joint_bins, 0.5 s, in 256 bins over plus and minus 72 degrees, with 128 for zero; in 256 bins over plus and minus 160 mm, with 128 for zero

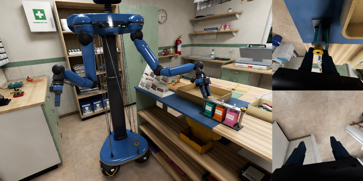R joints 46 -3 134 0 -112 34, 326 -472 181, 22 -23 -95, 96 20 18, 69. L joints 37 30 77 21 -83 -40, 616 524 149, 53 -4 -85, 7 100 0, 26. Torso joints 796. Base. Camera 1263 -246 555, -88 32 -36, 36 93 -5

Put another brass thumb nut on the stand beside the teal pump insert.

128 128 128 128 128 128 186 128 128 129 128 128 128 102 128 128 128 128
